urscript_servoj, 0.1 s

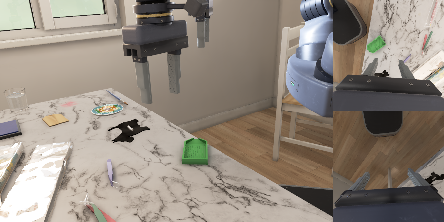R joints -32 41 5 87 -22 65 47, 444 31 186, 0 0 -100, 0 100 0, 110. L joints 24 29 -4 80 -18 63 -53, 469 461 151, -1 -1 -100, 54 84 -1, 60. Torso joints 462. Camera 329 942 300, 25 -90 -35, -97 -24 -6
servoj([-0.5533, 0.7228, 0.0863, 1.5262, -0.3766, 1.1349, 0.8250]) # right
rq_move(0) # right
servoj([0.4159, 0.5048, -0.0741, 1.3978, -0.3055, 1.1052, -0.9231]) # left
rq_move(116) # left
set_torso([0.462])

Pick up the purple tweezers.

servoj([-0.5530, 0.7229, 0.0865, 1.5256, -0.3760, 1.1362, 0.8246]) # right
servoj([0.4683, 0.6547, -0.0338, 1.2355, -0.3220, 1.1026, -1.1266]) # left
